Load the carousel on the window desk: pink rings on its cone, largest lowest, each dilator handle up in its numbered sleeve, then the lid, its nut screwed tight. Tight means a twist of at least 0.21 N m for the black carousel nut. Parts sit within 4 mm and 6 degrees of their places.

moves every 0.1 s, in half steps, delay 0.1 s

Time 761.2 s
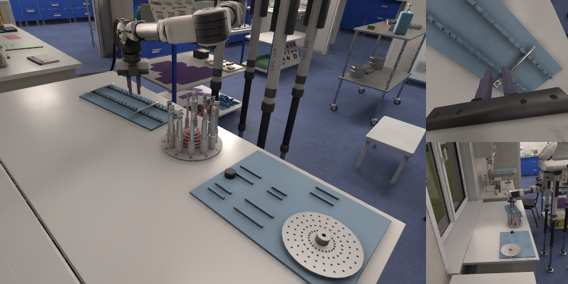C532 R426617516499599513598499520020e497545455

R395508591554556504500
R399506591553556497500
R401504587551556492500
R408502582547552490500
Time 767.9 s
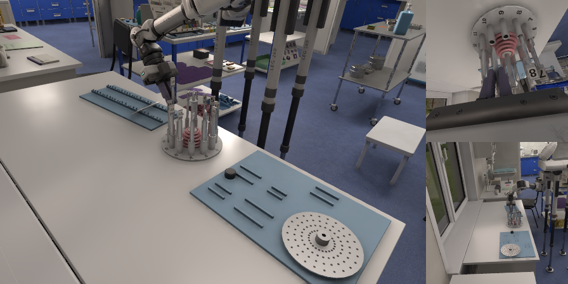C532 R475603462546576454571500570009e519513456

R500534500
R500538500
R500540500
R501540498
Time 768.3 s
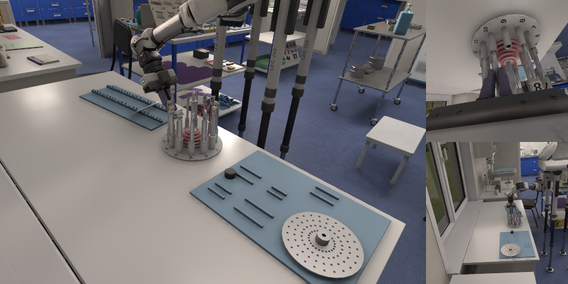C532 R475611462545576454571500570009e516518454

R501536498
R501524498
R501514498
hold
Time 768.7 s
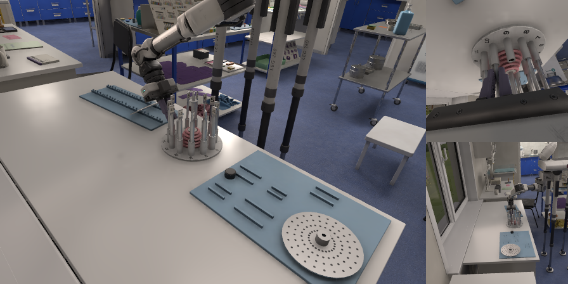C532 R475617462545576454571500570009e515522454

hold
R501502498500500500510
R501502498500500500508
hold
hold
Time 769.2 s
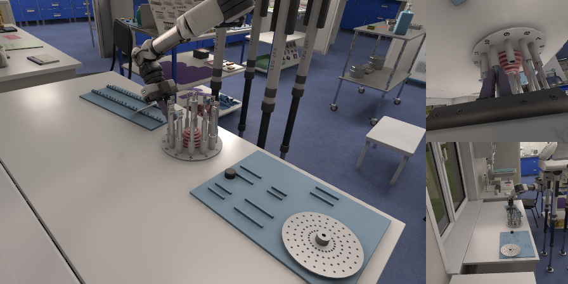C532 R475617462545576454571500570017e515522454

hold
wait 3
R493488505
R487478513
R479470521503504504500
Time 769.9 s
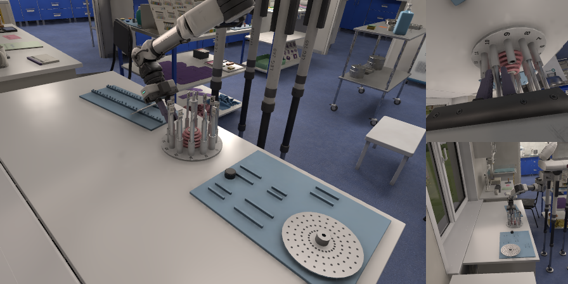C532 R474616462545576454571500570017e514521454

R474470525508510506500
R471484526521522517500
R472504529532534525500e572500500
R468514538542544528500
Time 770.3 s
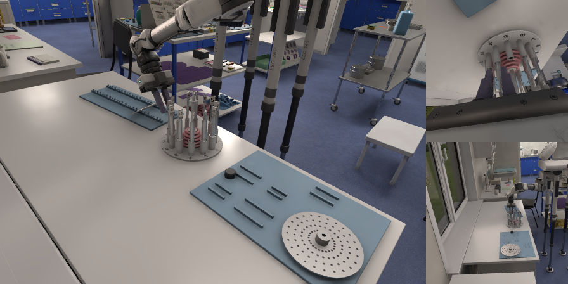C532 R469612468534584458579499562017e521518454

R460518549548550529500
R454518560553550524500
R453518568555550520500
R451518572557550515500
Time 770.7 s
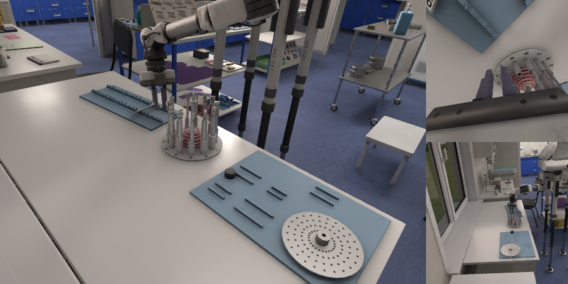C532 R460615479507598484595499531017e534525454

R454516575559552512500
R456514574560552505500e487580491
R459512573559550498500e465586489
R464508572559550494500
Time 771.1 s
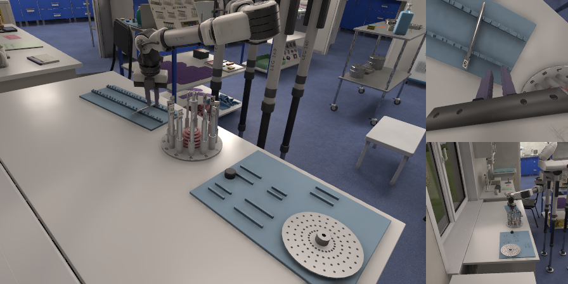C532 R451618494502597525600500494017e532540452

R469506567557550488500
R476504557555550483500
R484502546552548481500
R492504530540538482500
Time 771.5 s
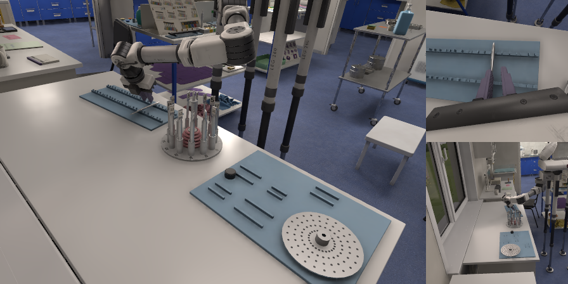C532 R445619507526578556591500458017e513555453

R498508517528528485500
R500514509514516489500
R501518503
R500514500
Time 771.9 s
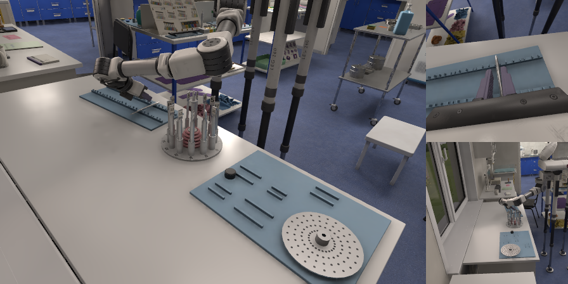C532 R445621511544564563582500443017e504560455

hold
hold
hold
R499502502502502501503
R499506502
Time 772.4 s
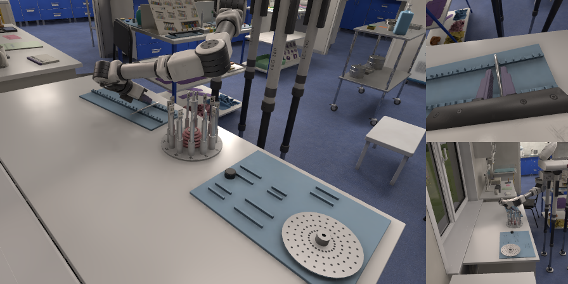C532 R445622511544564563582500443017e504561456

R499516502
R499526502
R499530502
R500528500
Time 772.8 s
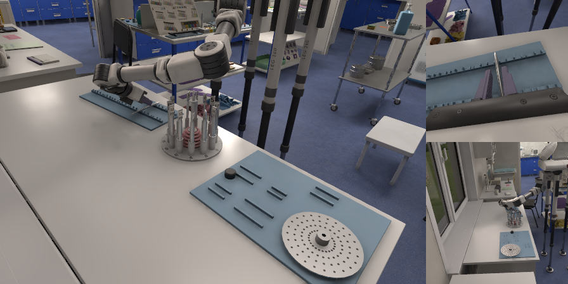C532 R445626511544564563582500442020e504563456

R500520500
R500510500
R500504500
hold
